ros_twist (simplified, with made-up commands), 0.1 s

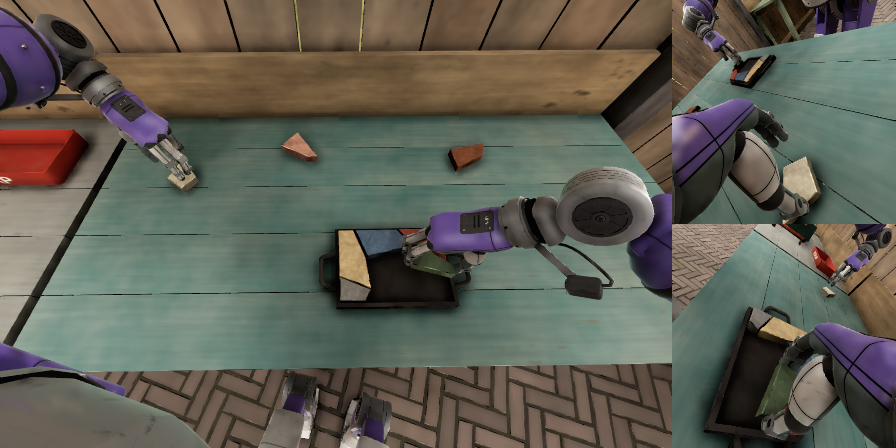R 356 -104 58, 0 1 -100, 0 100 1, 64, tips 15 8 124, 23 88 125, 7 87 125, -10 43 56. L 428 462 67, 0 -2 -100, 25 97 -1, 73, tips 15 -3 124, 24 -91 125, 6 -91 125, -10 -41 66. Base. Head 15 60. Camera 151 18 476, 48 13 -86, 26 -97 0

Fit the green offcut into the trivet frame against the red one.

right_twist: {linear: {x: 0.004, y: -0.002, z: -0.007}, angular: {x: 0.01, y: -0.04, z: 0.09}}
right_gripper: {position: 0.049}
right_thumb: {thumb_x: 0.000, thumb_y: 0.000, thumb_z: 0.000}
right_index: {index_x: 0.000, index_y: 0.000, index_z: 0.000}
right_middle: {middle_x: 0.000, middle_y: 0.000, middle_z: 0.000}
right_ring: {ring_x: 0.000, ring_y: 0.000, ring_z: 0.000}
left_twist: {linear: {x: 0.000, y: 0.000, z: 0.000}, angular: {x: 0.00, y: 0.00, z: 0.00}}
left_gripper: {position: 0.073}
left_thumb: {thumb_x: 0.000, thumb_y: 0.000, thumb_z: 0.000}
left_index: {index_x: 0.000, index_y: 0.000, index_z: 0.000}
left_middle: {middle_x: 0.000, middle_y: 0.000, middle_z: 0.000}
left_ring: {ring_x: 0.000, ring_y: 0.000, ring_z: 0.000}
cmd_vel: {linear: {x: 0.000, y: 0.000}, angular: {z: 0.00}}
head: {pan: 0.00, tilt: 0.00}
